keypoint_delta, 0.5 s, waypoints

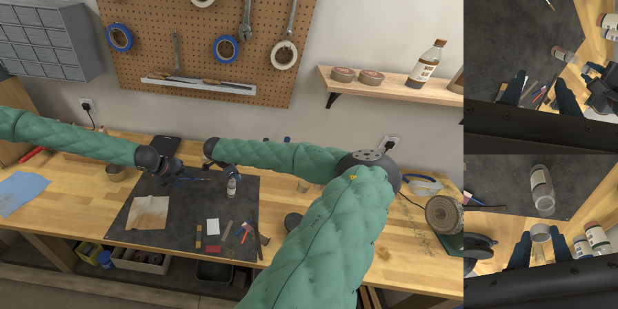R 69 702 665, 47 87 18, -36 0 93, 30. L -138 675 597, 57 79 24, 73 -62 29, 47. Camera 850, 4 66 75, 100 -7 0

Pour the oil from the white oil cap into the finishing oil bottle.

R491501510497501509498500499 L501517497499497502508494504
